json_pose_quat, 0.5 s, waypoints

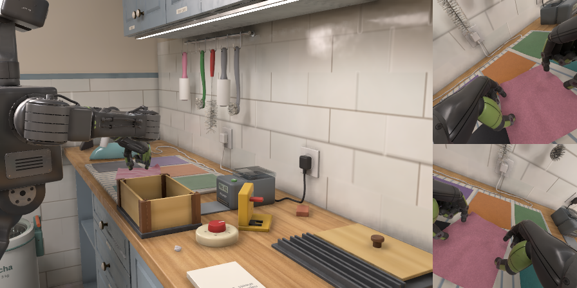R 495 158 59, 13 20 -97, 85 -52 1, 26, tips 15 18 124, 15 76 126, 7 43 74, -10 40 66, -21 39 59. L 568 273 43, -13 -20 -97, -83 55 -1, 27, tips 15 -17 124, 15 -76 125, 6 -44 74, -10 -40 66, -22 -39 60. Base. Camera -303 -1184 406, 65 74 -17, 75 -66 -1
{"right": {"position": [0.495, 0.158, 0.059], "rotation": [0.055, -0.866, -0.485, -0.106], "gripper": 0.026, "thumb": [0.015, 0.018, 0.124], "index": [0.015, 0.076, 0.126], "middle": [0.007, 0.043, 0.074], "ring": [-0.010, 0.040, 0.066], "little": [-0.021, 0.039, 0.059]}, "left": {"position": [0.568, 0.273, 0.043], "rotation": [0.105, 0.468, -0.875, 0.059], "gripper": 0.027, "thumb": [0.015, -0.017, 0.124], "index": [0.015, -0.076, 0.125], "middle": [0.006, -0.044, 0.074], "ring": [-0.010, -0.040, 0.066], "little": [-0.022, -0.039, 0.060]}, "base": [0.000, 0.000, 0.000]}

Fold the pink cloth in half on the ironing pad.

{"right": {"position": [0.493, 0.159, 0.030], "rotation": [0.057, -0.873, -0.473, -0.105], "gripper": 0.027, "middle": [0.007, 0.044, 0.073], "little": [-0.021, 0.039, 0.060]}, "left": {"position": [0.568, 0.273, 0.034], "rotation": [0.104, 0.468, -0.875, 0.059], "middle": [0.007, -0.043, 0.075], "little": [-0.021, -0.039, 0.060]}}
